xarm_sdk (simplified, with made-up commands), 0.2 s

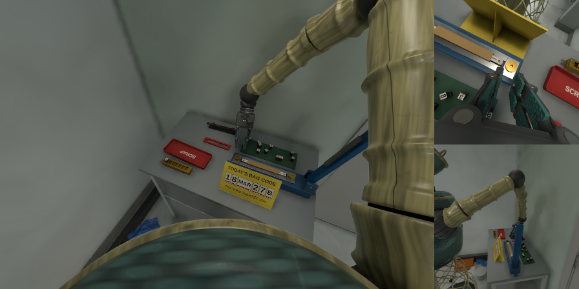R 657 -139 114, -48 13 -87, 27 96 0, 24. Base. Head -2 49. Camera 128 -3 731, 65 -3 -76, -4 -100 0
arm.set_servo_cartesian([657.3, -138.6, 113.8, -180.0, -29.8, 164.5])
arm.set_gripper_position(179)
base.move(0.0, 0.0, 0.0)
head.move(-2.3, 49.3)

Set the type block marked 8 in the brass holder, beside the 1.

arm.set_servo_cartesian([661.0, -175.1, 109.5, -180.0, -29.8, 174.0])
head.move(-2.2, 49.3)
